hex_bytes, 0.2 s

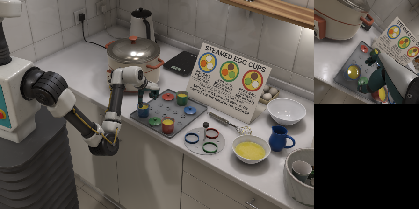R -40 1133 1579, 0 100 -1, 64 1 77, 73, tips 15 2 124, 24 91 126, 6 91 125, -10 40 66, -22 39 60. Base. Camera 1236, 0 59 81, 100 0 0

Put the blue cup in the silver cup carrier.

8EA8227EF8047F76F33CD800800800800800800800800800800800800800800800800800800
